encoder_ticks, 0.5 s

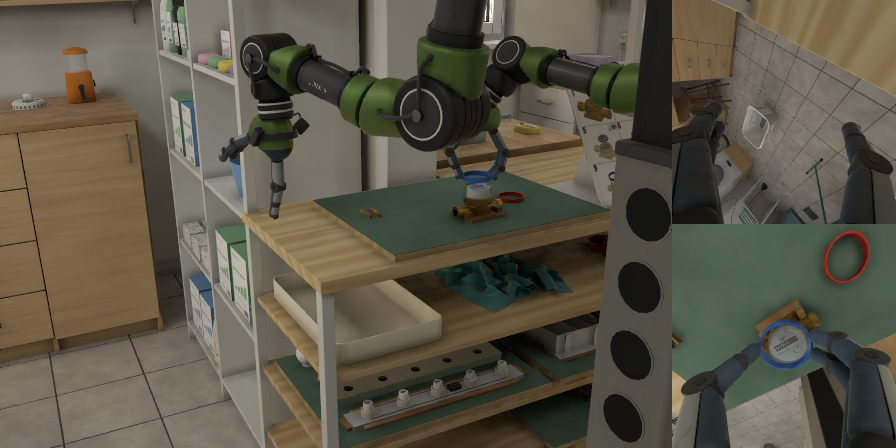R joints -10 -1 99 31 -73 126, 483 -91 966, 1 0 -100, -47 -88 0, 52, tips 0 -34 145, 12 35 146, -12 35 146. L joints 21 3 102 -1 -110 -2, 514 386 1011, 53 19 -83, -78 -26 -56, 126, tips 0 75 145, 12 -74 147, -12 -74 147. Torso joints 814. Base. Camera -651 786 1360, 85 -41 -34, -45 -89 -3
1929,2032,3177,2406,1223,3478,52,0,-34,145,12,35,146,-12,35,146,2283,2077,3214,2035,791,2024,126,0,75,145,12,-74,147,-12,-74,147,814,0,0,2048

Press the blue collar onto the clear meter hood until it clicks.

1919,2014,3193,2403,1228,3488,38,0,-21,143,12,27,145,-12,22,144,2282,2077,3214,2035,791,2024,126,0,75,145,12,-74,147,-12,-74,147,814,0,0,2048
